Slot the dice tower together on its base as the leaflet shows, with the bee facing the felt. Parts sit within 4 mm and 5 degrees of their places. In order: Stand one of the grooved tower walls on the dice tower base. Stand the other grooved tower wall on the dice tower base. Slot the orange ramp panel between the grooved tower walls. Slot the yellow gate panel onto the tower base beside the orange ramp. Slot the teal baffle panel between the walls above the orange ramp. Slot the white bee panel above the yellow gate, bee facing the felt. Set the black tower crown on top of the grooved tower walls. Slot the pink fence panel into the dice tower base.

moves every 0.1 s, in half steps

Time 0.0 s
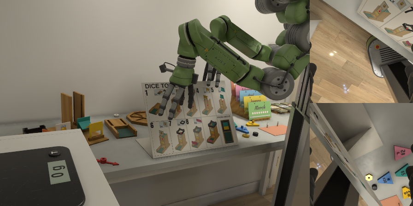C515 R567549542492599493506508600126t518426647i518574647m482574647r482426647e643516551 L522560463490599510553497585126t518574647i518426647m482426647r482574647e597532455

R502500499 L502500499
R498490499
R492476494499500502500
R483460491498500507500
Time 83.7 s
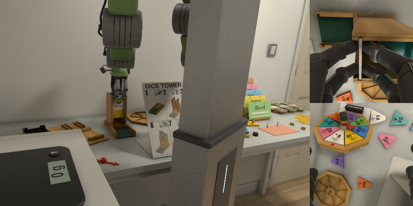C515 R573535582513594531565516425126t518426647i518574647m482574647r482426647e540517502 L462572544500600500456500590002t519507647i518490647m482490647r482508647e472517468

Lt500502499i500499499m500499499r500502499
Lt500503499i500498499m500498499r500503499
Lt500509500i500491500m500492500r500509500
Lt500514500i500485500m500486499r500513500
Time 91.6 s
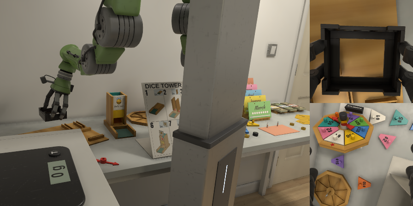C515 R573535582513594531565516425126t518426647i518574647m482574647r482426647e540517502 L399584513473594481441499580093t519555648i518447647m482447647r482555646e457521459

L582444552499506498500
L583448553500506500500
L585452552500506500500
L586454553499506498500
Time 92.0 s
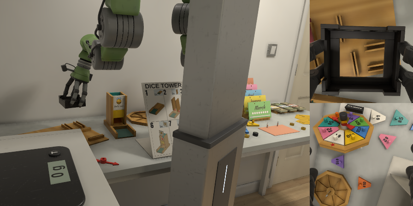C515 R573535582513594531565516425126t518426647i518574647m482574647r482426647e540517502 L416573524471594482444499583093t519555648i518447647m482447647r482555646e463518464

L587456555499506498500
L587460555499506498500
L588464557500506500500
L588468557502506499500
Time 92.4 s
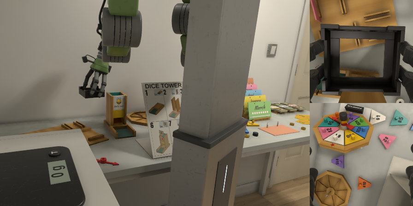C515 R573535582513594531565516425126t518426647i518574647m482574647r482426647e540517502 L435565536471594482448500586093t519555648i518447647m482447647r482555646e469512472

L591472557502508499500
L587480552502508499500
L581494547500508500500
L562506537500506500500
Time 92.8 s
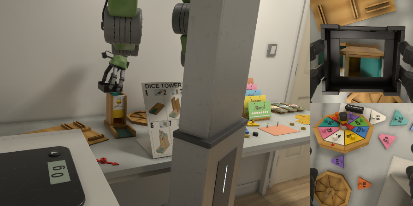C515 R573535582513594531565516425126t518426647i518574647m482574647r482426647e540517502 L453561548469594484453500588093t519555648i518447647m482447647r482555646e476507481

L540516524502506499500
L519516510
L506508501
hold
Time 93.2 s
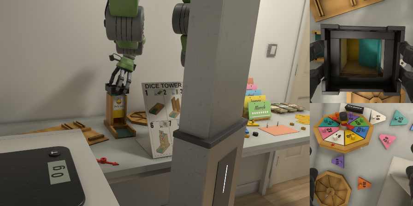C515 R573535582513594531565516425126t518426647i518574647m482574647r482426647e540517502 L459564552469594485455500590093t519555648i518447647m482447647r482555646e478506484

L499500496
hold
hold
L500498497498500501500
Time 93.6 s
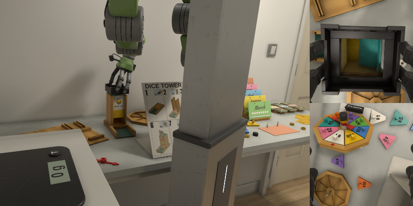C515 R573535582513594531565516425126t518426647i518574647m482574647r482426647e540517502 L459564552470594485455500590093t519555648i518447647m482447647r482555646e478507484

L502498496497500505500
L505500496496500508500
L505500496498500510500
L505500496498500510500
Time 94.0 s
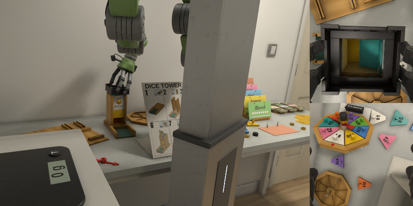C515 R573535582513594531565516425126t518426647i518574647m482574647r482426647e540517502 L459565552465592483455500590093t519555648i518447647m482447647r482555646e479506485

L503502497498500507500
L503504497
L500506497
L500508497
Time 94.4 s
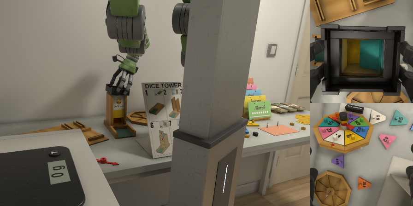C515 R573535582513594531565516425126t518426647i518574647m482574647r482426647e540517502 L460566552462591482455499589093t519555648i518447647m482447647r482555646e480506486

L500506497
hold
L499500496
L495498494
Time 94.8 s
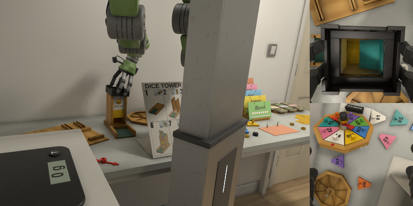C515 R573535582513594531565516425126t518426647i518574647m482574647r482426647e540517502 L459567552462591482455499590093t519555648i518447647m482447647r482555646e480506486

L495498494
hold
hold
L499500496
L499500496502500496500
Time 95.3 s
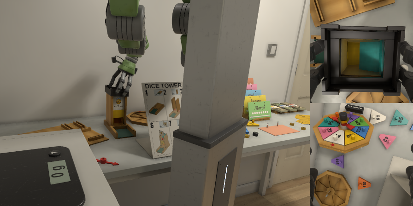C515 R573535582513594531565516425126t518426647i518574647m482574647r482426647e540517502 L459567551462591482456499590093t519555648i518447647m482447647r482555646e480507485

L499502496503500495500
L496502495505500493500
L496502495504500492500
L497500497502500493500
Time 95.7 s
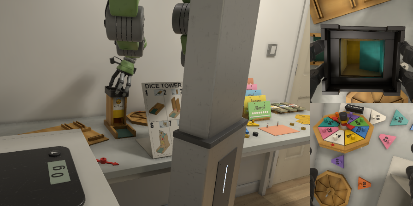C515 R573535582513594531565516425126t518426647i518574647m482574647r482426647e540517502 L458568551467593484456499590093t519555648i518447647m482447647r482555646e479508483

L499500496502500496500
hold
L500500497
hold
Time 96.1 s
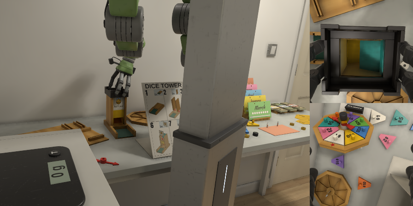C515 R573535582513594531565516425126t518426647i518574647m482574647r482426647e540517502 L458568551469594485456500590093t519555648i518447647m482447647r482555646e478509483

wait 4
L501498494
hold
hold
hold
L500502497
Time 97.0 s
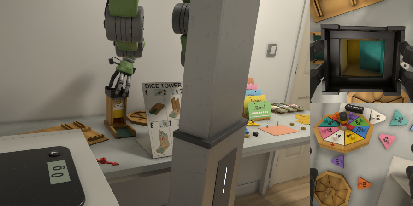C515 R573535582513594531565516425126t518426647i518574647m482574647r482426647e540517502 L458568551469594485456500590093t519555648i518447647m482447647r482555646e478509483

L502504499
L502504499
L502504499
L502502499502500499500t500464496i500557486m500556487
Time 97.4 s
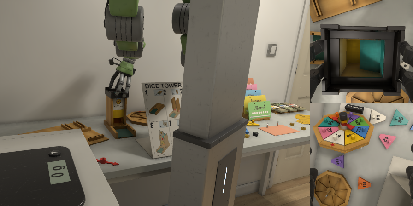C515 R573535582513594531565516425126t518426647i518574647m482574647r482426647e540517502 L458569551469594485456499590093t519555648i518447647m482447647r482555646e478509483

L502502496
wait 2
Lt500472499i500544493m500544494r500452493
Lt500491501i500516501m500515501r500483501
L499500496t500501500i500499500m500499500r500501500
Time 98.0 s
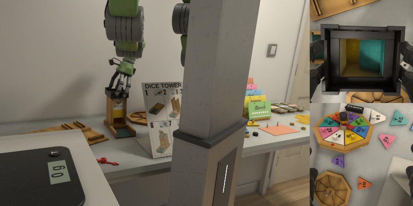C515 R573535582513594531565516425126t518426647i518574647m482574647r482426647e540517502 L459569551469594486456499590094t519556648i518446647m482446647r482556647e478509483

Lt500501500i500499500m500499500r500501500
Lt500501500i500499500m500499500r500501500
Lt500502500i500499500m500499500r500501500
Lt500506499i500495500m500495500r500505500
Lt500510499i500488500m500489500r500512500
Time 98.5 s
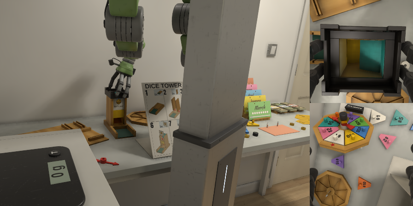C515 R573535582513594531565516425126t518426647i518574647m482574647r482426647e540517502 L458569551469594485456499590104t519561647i518442647m482441647r482560646e478509483

Lt500508499i500490500m500491500r500509500
Lt500503500i500494500r500504500
hold
hold
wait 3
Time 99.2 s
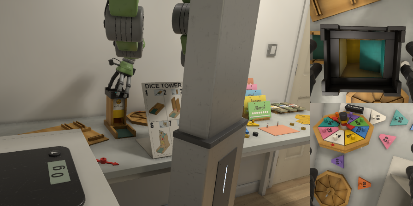C515 R573535582513594531565516425126t518426647i518574647m482574647r482426647e540517502 L458569551469594485456499590118t519567647i518433647m482434647r482567646e478509483

L500484497t500494500i500505500m500505500r500494500
L500468497t500489500i500510500m500511500r500488500
L499454493509500495500t500489500i500511500m500511500r500488500
L494450484521498491500t500492500i500510500m500511500r500488500
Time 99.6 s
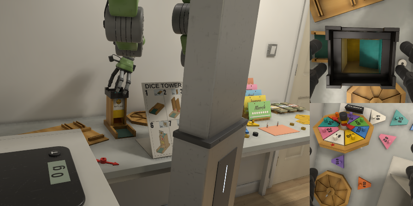C515 R573535582513594531565516425126t518426647i518574647m482574647r482426647e540517502 L458564551470595488456498590100t519557647i518442647m482443647r482557647e478508481

L483464464537498482500t500495500i500511500m500511500r500488500
L470486445548498476500t500496500i500511500m500511500r500488500e476566377
L459504422550496479500t500495500i500511500m500511500r500488500
L453514409547492482500t500493500i500511500m500512500r500488500
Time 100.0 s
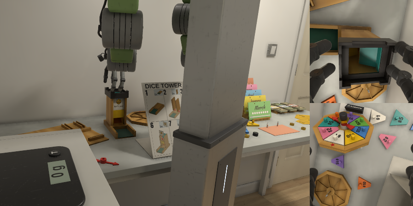C515 R573535582513594531565516425126t518426647i518574647m482574647r482426647e540517502 L453560542484597518452477585081t519551647i518454647m482456647r482544646e474521457

L453524406537490488500t500492500i500511500m500512500r500488500
L453530409525490495500t500491500i500512500m500512500r500488500
L454536413513490500500t500491500i500512500m500512500r500488500
L455538415503488503500t500490500i500513500m500512500r500488500
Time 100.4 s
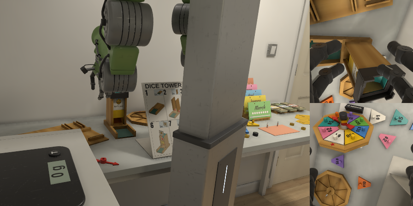C515 R573535582513594531565516425126t518426647i518574647m482574647r482426647e540517503 L443565523487592536445463575057t519540647i518467647m482469647r482530647e476530431

L457542416495488504500t500488500i500513500m500511500r500495500
L455544418490488503500t500488500i500506500m500506500r500495500
L455548421484488500500t500487500i500505500m500504500r500496500
L456554422479488497500t500495499i500508498m500508498r500492499
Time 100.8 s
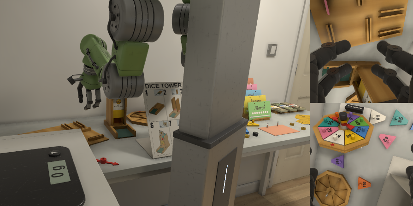C515 R573535582513594531565516425126t518426647i518574647m482574647r482426647e540517503 L434574506483594529439467572032t519526647i518478647m482479647r482522647e480531421

L460562427472488492500t500485495i500524491m500523491r500476491
L462564435470488486500t500498499i500502499m500501499r500499499
L468564449472490482500t500499501i500494502m500493502r500506502
L477562462476492481500
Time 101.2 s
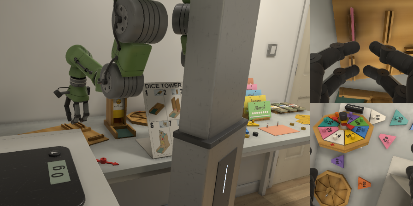C515 R573535582513594531565516425126t518426647i518574647m482574647r482426647e540517503 L426588492492599509431487572016t519519645i518487645m482487645r482514644e478531425

L485550479484496484500r500506502
L494534489491498489500
L499518496496498495500i500499500
hold
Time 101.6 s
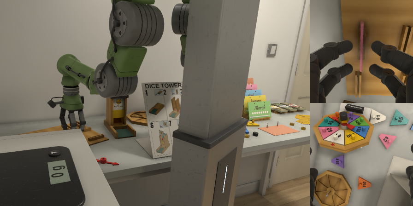C515 R573535582513594531565516425126t518426647i518574647m482574647r482426647e540517503 L424596489500600501429500570024t519520647i518480647m482480647r482520647e474532430

hold
hold
hold
hold
hold
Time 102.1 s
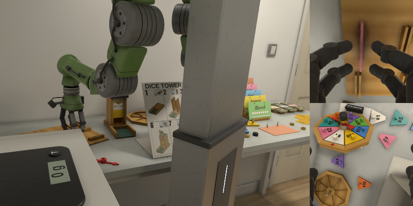C515 R573535582513594531565516425126t518426647i518574647m482574647r482426647e540517503 L424596489500600501429499570024t519520647i518480647m482480647r482520647e474532430

L500500500
hold
hold
hold
L500508497
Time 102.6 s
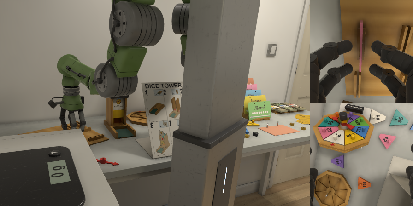C515 R573535582513594531565516425126t518426647i518574647m482574647r482426647e540517503 L424597489500600501429499570024t519520647i518480647m482480647r482520647e474532430

L500518497497500500500
L502526499
L500526500
L502524499
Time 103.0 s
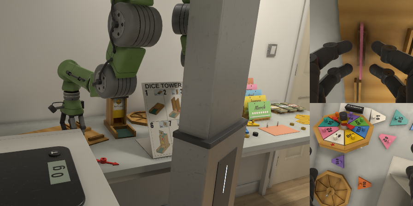C515 R573535582513594531565516425126t518426647i518574647m482574647r482426647e540517503 L424602489500600500429500570024t519520647i518480647m482480647r482520647e474533430

L500518497
L500510497
hold
hold
L500498500
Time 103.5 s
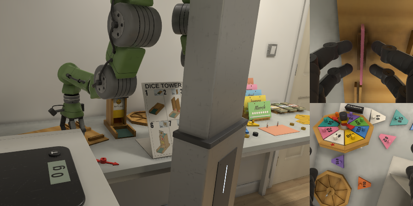C515 R573535582513594531565516425126t518426647i518574647m482574647r482426647e540517503 L424604489500600500429500570024t519520647i518480647m482480647r482520647e474533430

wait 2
Lt500495500i500505500m500505500r500495500
hold
Lt500495500i500505500m500505500r500495500
Lt500495500i500505500m500505500r500495500
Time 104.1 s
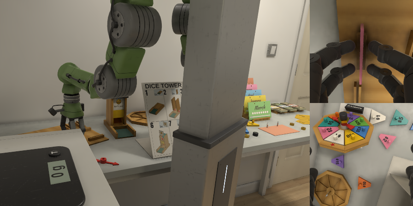C515 R573535582513594531565516425126t518426647i518574647m482574647r482426647e540517503 L424604489500600500429500570015t519515647i518484647m482484647r482516647e474533431

Lt500495500i500505500m500505500r500495500
Lt500495500i500505500m500505500r500495500
Lt500495500i500506500m500505500r500495500
Lt500495500i500506500m500505500r500495500
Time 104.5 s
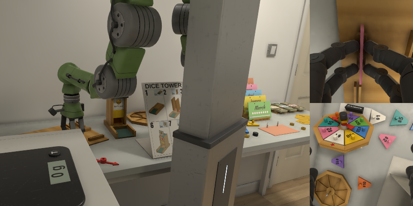C515 R573535582513594531565516425126t518426647i518574647m482574647r482426647e540517503 L424604489500600500429500570004t519509647i518490647m482490647r482510647e474533430

Lt500495500i500506500m500505500r500495500
Lt500498499i500503499m500502499r500498499
Lt500493496i500512494m500511495r500490495
Lt500486492i500521488m500520489r500481489
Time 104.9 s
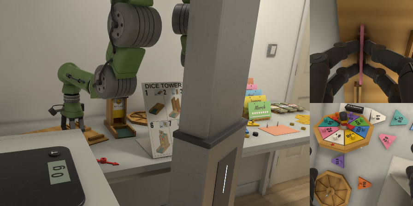C515 R573535582513594531565516425126t518426647i518574647m482574647r482426647e540517503 L424604489500600500429500570000t519508647i518492647m482492647r482508646e474533430

Lt500482490i500525485m500524486r500476486
Lt500483491i500524486r500477487
L502494499
L502482499
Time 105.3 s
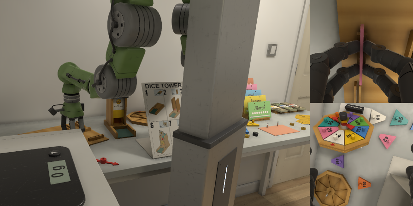C515 R573535582513594531565516425126t518426647i518574647m482574647r482426647e540517503 L424603489500600500429500570000t519507646i518493646m482493646r482507646e474533430

L502474499503502503500m500522488
L506472501508504506500
L518470506516506513500
L537470516527508520500
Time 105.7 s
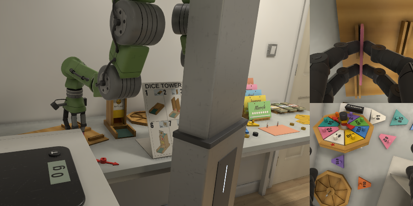C515 R573535582513594531565516425126t518426647i518574647m482574647r482426647e540517503 L426597491493599508432489572000t519507646i518493646m482493646r482507646e477533426

L559472527533512522500
L576476538537516519500
L584480548531516513500
L586486551524516504500
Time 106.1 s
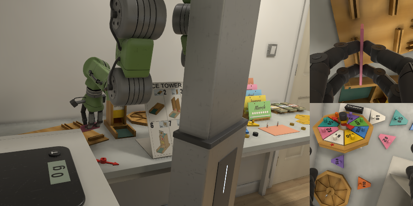C515 R573535582513594531565516425126t518426647i518574647m482574647r482426647e540517503 L442592500483593532442465574000t519507646i518493646m482493646r482507646e485532412

L586492553512516495500
L586496556501516492500
L587500558488516489500
L587506558477518488500
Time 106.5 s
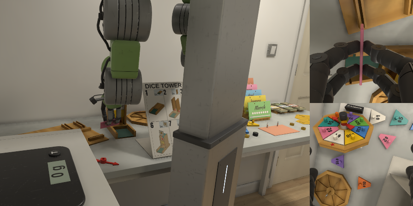C515 R573535582513594531565516425126t518426647i518574647m482574647r482426647e540517503 L460592511492595530449470581000t519507646i518493646m482493646r482507646e481533414

L579510554467516488500
L564516546458514490500
L545516533461512494500
L525516518473508496500
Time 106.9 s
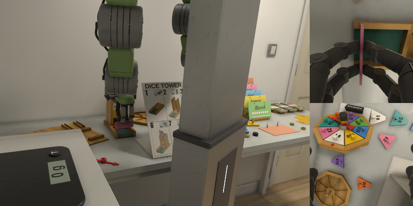C515 R573535582513594531565516425126t518426647i518574647m482574647r482426647e540517502 L472595519499600505456495590000t519507646i518493646m482493646r482507646e477532437

L511510507485504497500
L504504499
hold
hold
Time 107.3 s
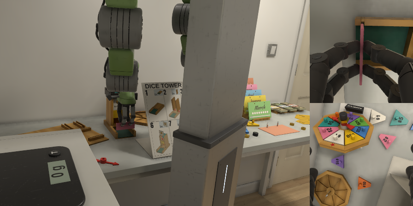C515 R573535582513594531565516425126t518426647i518574647m482574647r482426647e540517502 L473596520500600500457500590000t519507646i518493646m482493646r482507646e477531443

hold
L499506498
L497510500
L499510498
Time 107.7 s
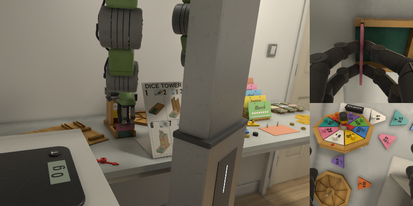C515 R573535582513594531565516425126t518426647i518574647m482574647r482426647e540517503 L473598520500600500457500590000t519507646i518493646m482493646r482507646e477531443

L500510497
L500510497
L500510497
hold
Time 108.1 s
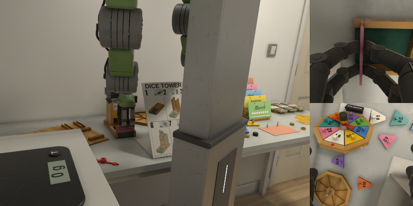C515 R573535582513594531565516425126t518426647i518574647m482574647r482426647e540517503 L473600520500600500457500590000t519507646i518493646m482493646r482507646e477532443

hold
hold
hold
L500510497
L500518497
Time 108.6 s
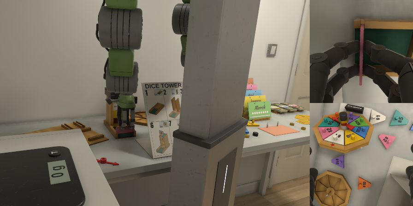C515 R573535582513594531565516425126t518426647i518574647m482574647r482426647e540517503 L473601520500600500457500590000t519507646i518493646m482493646r482507646e477532443

L499518498
L499514498
L500512497r500478488
L500512497
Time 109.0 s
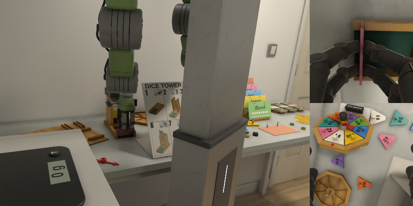C515 R573535582513594531565516425126t518426647i518574647m482574647r482426647e540517503 L473604520500600500457500590000t519507646i518493646m482493646r482507646e477532443

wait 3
Lt500491496i500513494m500512495r500489495
L500500497t500499500i500501500m500501500r500499500
Lt500501500i500499500m500499500r500501500
Lt500502500i500499500m500499500r500501500
Lt500502499i500498499m500498499r500502499
Lt500502499i500498499m500498499r500502499
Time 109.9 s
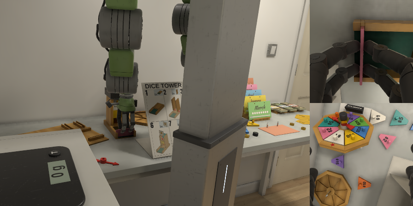C515 R573535582513594531565516425126t518426647i518574647m482574647r482426647e540517503 L473604520500600500457500590003t519510647i518491647m482491646r482510646e477532443

Lt500506500i500493500m500494500r500507500
hold
Lm500495501r500504501
L499496498t500503500i500497500m500496500r500503500
